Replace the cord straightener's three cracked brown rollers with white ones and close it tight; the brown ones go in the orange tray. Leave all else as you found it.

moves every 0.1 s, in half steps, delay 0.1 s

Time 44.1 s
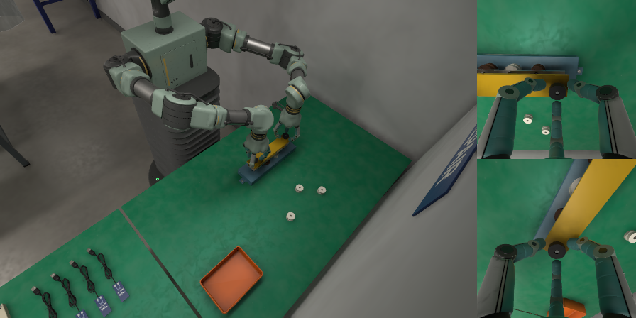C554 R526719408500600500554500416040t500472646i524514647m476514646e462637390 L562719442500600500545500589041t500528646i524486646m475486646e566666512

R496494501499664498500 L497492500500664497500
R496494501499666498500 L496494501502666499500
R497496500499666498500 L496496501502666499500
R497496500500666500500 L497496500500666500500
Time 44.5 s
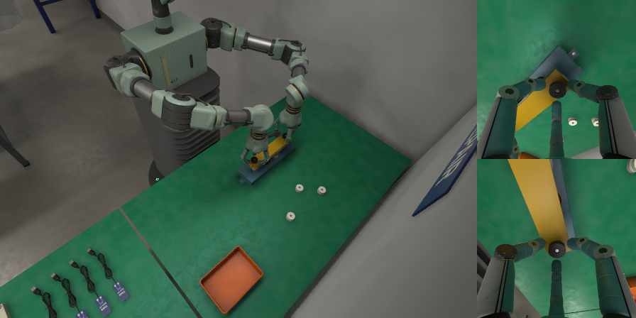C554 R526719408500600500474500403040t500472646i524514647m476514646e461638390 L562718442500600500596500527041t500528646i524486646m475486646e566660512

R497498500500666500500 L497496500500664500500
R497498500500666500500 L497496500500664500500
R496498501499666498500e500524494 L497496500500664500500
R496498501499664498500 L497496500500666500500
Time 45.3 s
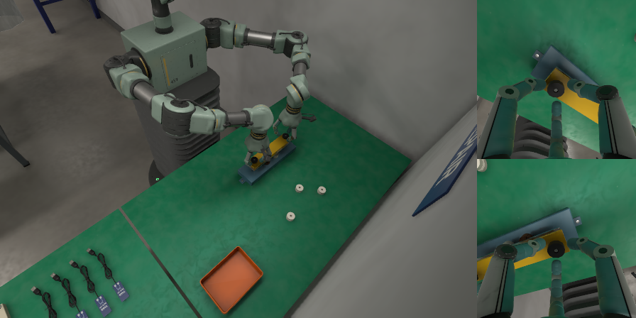C554 R526719408500600500406500535040t500472646i524514647m476514646e461642388 L562718442500600500517500401041t500528646i524486646m475486646e566650512

R497496503500666500500 L498496501502666499500
R496498501500666500500 L497496500502664499500
R497498500499666498500 L497496500502664499500
R497500500499666498500 L497498500500664500500
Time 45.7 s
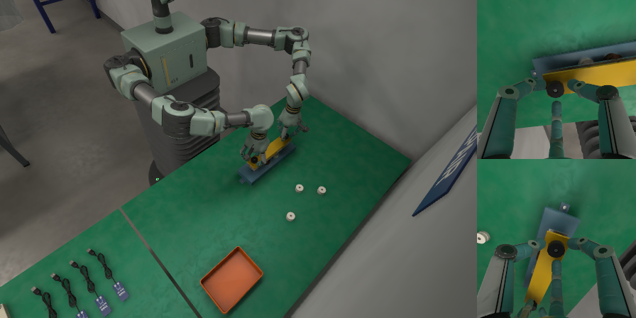C554 R526719408499600500464500593040t500472646i524514647m476514646e460644388 L562718442500600500438500421041t500528646i524486646m475486646e566646511

R497500500499664498500 L497498500500666500500
R496500501499664498500 L497500500500666500500
R496500501500666500500t500504500i496498500m503498500 L498500501500666500500t500496500i497501500m503502500
R496500501502666499500t500505500i495497500m504498500 L496500501500666500500t500495500i496502500m504502500
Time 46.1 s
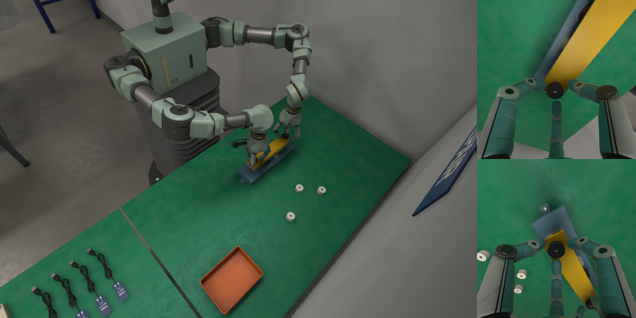C554 R526719408500600499545501589040t500472646i524514647m476514646e460647387 L562718442500600500400500493041t500528646i524486646m475486646e565643511

R497500500502658499500m504498500 L496500501500658500500m504502500
R497500500499620498500t500505500i495497500m504498500 L496500501500618500500t500495500i496502500m504502500
Rt500505500m504498500 L497498500500574500500t500495500i496502500m504502500
Rt500502499i497498498m503498499 Li496502500m500499500
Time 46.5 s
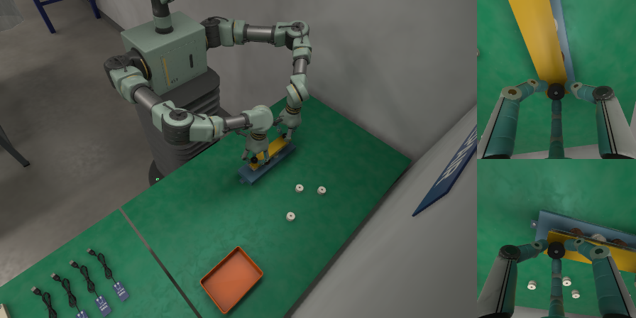C554 R526719408500600500594500535028t500478647i519511647m480512646e460650386 L562719442500600500422500563030t500522646i520488646m479489647e565641510

R497498500500512500500t500506498i492495496m507495497 Lt500498499i497502499m505502498
R497498500t500509496i488494494m511493494 Lt500495497i493505496m510505495
Lt500494497i491506495m513506495
Rm510494495 Lt500492497i490506495m513506495
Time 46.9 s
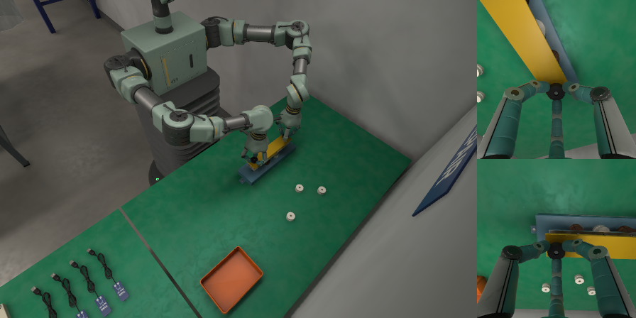C554 R526720408499600500597501526023t500480646i517509646m482510646e460650386 L563719442499600500429500570025t500519645i517490646m480490646e565641510

Lt500493497
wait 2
R497494500
hold
Lt500493497i490506495m513506494
Lt500492496i488507494m515507493
Lt500490496i487508493m517508492
Li486509493
Ri489496496
R496496498500474500500 L496496501499474498500
R496496498500430500500 L496496501499430498500
R496496498500386500500 L496496501500386500500
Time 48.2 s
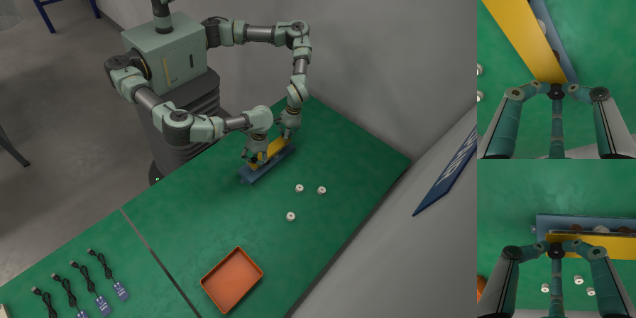C554 R526720408499600500594501535024t500480646i517509646m482510646e460650386 L563719442500600500423500563024t500518646i517491646m481490646e565641510

R497496500500356500500t500509496i488495494m511493494 L496496498500356500500
R497496500502342499500t500510495i486493493m513492493 L496496498500340500500
R497496500502336499500t500511495i485492492m514491493 L496496498500336500500e503528500
R497494500500334500500 L496496501500334500500i484507492m515509492
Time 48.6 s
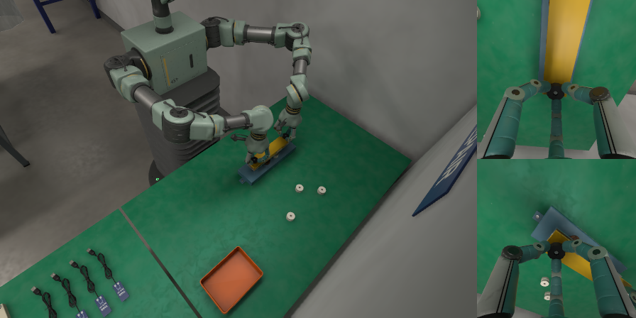C554 R526720408500600500546500589023t500480646i516509646m482510646e460647387 L563719442500600500400500494024t500518646i518491646m482489646e566644511

R497494500500334500500m515491492 L496496501500334500500
R498494501500334500500 L496496501500334500500
R498494501500334500500 L496496501500332500500
R498494501500334500500 L496496501500332500500
